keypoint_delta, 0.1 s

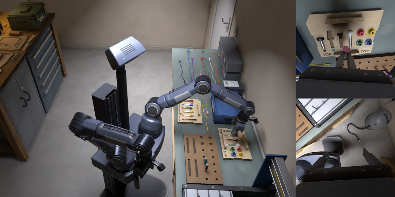R -17 1068 684, 0 100 0, -52 0 -85, 110. L 547 1326 1164, -23 97 -4, -20 -9 -98, 11. Base. Camera 1426, 0 66 75, 100 0 0

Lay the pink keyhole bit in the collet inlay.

R500500500 L521514504487498516480494508 B500500500
